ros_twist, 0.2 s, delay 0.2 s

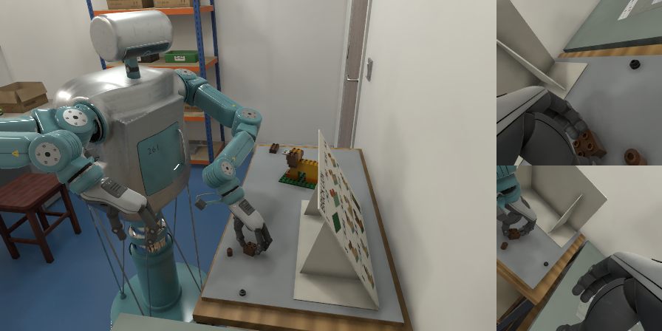R 373 -370 226, 0 0 -100, 97 26 0, 43, tips 15 18 125, 21 76 125, 4 76 125. L 509 -115 37, 0 0 -100, -99 13 0, 36, tips 16 -21 124, 22 -72 126, 4 -72 125. Base. Camera 825 -741 659, -40 79 -47, 90 43 -4

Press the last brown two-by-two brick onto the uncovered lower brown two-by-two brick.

right_twist: {linear: {x: 0.000, y: 0.000, z: 0.000}, angular: {x: 0.00, y: 0.00, z: 0.00}}
right_gripper: {position: 0.043}
right_thumb: {thumb_x: 0.000, thumb_y: 0.000, thumb_z: 0.000}
right_index: {index_x: 0.000, index_y: 0.000, index_z: 0.000}
right_middle: {middle_x: 0.000, middle_y: 0.000, middle_z: 0.000}
left_twist: {linear: {x: 0.000, y: 0.002, z: 0.005}, angular: {x: 0.00, y: 0.00, z: 0.00}}
left_gripper: {position: 0.025}
left_thumb: {thumb_x: 0.000, thumb_y: 0.000, thumb_z: 0.000}
left_index: {index_x: 0.000, index_y: 0.008, index_z: 0.000}
left_middle: {middle_x: 0.000, middle_y: 0.014, middle_z: 0.000}
cmd_vel: {linear: {x: 0.000, y: 0.000}, angular: {z: 0.00}}
